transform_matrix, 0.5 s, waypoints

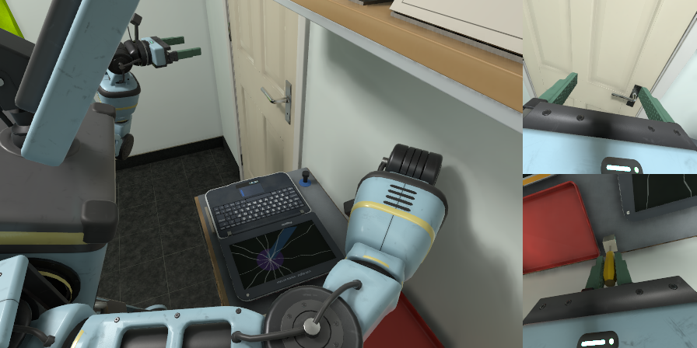R 634 -204 133, 1 0 -100, 2 100 0, 19. L 409 506 355, 97 24 -7, 24 -97 -2, 110. Base. Camera 290 -484 663, 24 72 -65, 94 -35 -3
right matrix: -1.000 0.021 0.008 0.634 0.021 1.000 0.001 -0.204 -0.008 0.002 -1.000 0.133; gripper: 0.019
left matrix: 0.073 0.241 0.968 0.409 -0.008 -0.970 0.242 0.506 0.997 -0.025 -0.069 0.355; gripper: 0.110
base: 0.000 0.000 0.000

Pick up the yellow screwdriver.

right matrix: -0.901 0.433 0.008 0.609 0.433 0.901 0.013 -0.199 -0.002 0.016 -1.000 0.173; gripper: 0.000
